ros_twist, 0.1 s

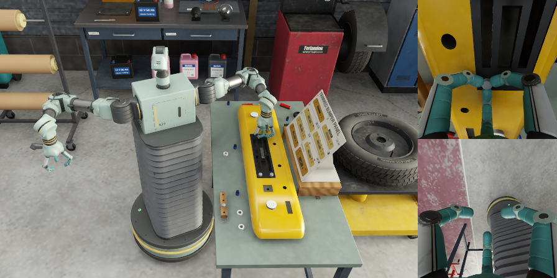R 57 -563 126, 0 0 -100, -61 79 0, 54, tips 0 -35 136, 30 17 136, -30 17 136. L 173 509 63, 1 1 -100, 15 -99 -1, 13, tips 0 14 129, 13 -8 129, -13 -8 129. Base. Camera 1492 -408 1382, -70 31 -65, 39 92 2

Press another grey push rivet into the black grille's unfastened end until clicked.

right_twist: {linear: {x: 0.002, y: 0.006, z: 0.003}, angular: {x: 0.00, y: 0.00, z: 0.00}}
right_gripper: {position: 0.054}
right_thumb: {thumb_x: 0.000, thumb_y: 0.000, thumb_z: 0.000}
right_index: {index_x: 0.000, index_y: 0.000, index_z: 0.000}
right_middle: {middle_x: 0.000, middle_y: 0.000, middle_z: 0.000}
left_twist: {linear: {x: 0.006, y: 0.006, z: 0.066}, angular: {x: 0.00, y: 0.00, z: 0.00}}
left_gripper: {position: 0.000}
left_thumb: {thumb_x: 0.000, thumb_y: 0.000, thumb_z: 0.000}
left_index: {index_x: 0.000, index_y: 0.000, index_z: 0.000}
left_middle: {middle_x: 0.000, middle_y: 0.000, middle_z: 0.000}
cmd_vel: {linear: {x: 0.000, y: 0.000}, angular: {z: 0.00}}
